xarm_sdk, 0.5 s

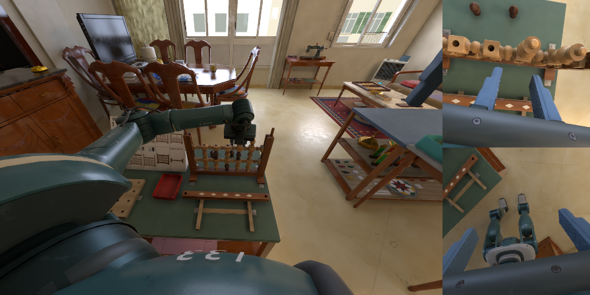R 393 -138 590, 0 0 -100, 0 -100 0, 110. L 555 232 270, 38 18 -91, 39 -92 -1, 38. Base. Head 31 41. Camera 102 43 662, 65 39 -65, 52 -86 0
right.set_servo_cartesian([393.4, -137.9, 590.0, -180.0, 0.0, 0.0])
right.set_gripper_position(850)
left.set_servo_cartesian([554.8, 232.4, 270.5, -179.2, -24.9, 22.9])
left.set_gripper_position(296)
base.move(0.0, 0.0, 0.0)
head.move(31.0, 40.5)

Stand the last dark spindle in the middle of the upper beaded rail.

right.set_servo_cartesian([393.2, -137.9, 589.8, -180.0, 0.0, 0.0])
left.set_servo_cartesian([474.3, 317.5, 294.0, -179.4, -24.9, 32.5])
left.set_gripper_position(300)
base.move(-0.2, 0.1, 0.0)
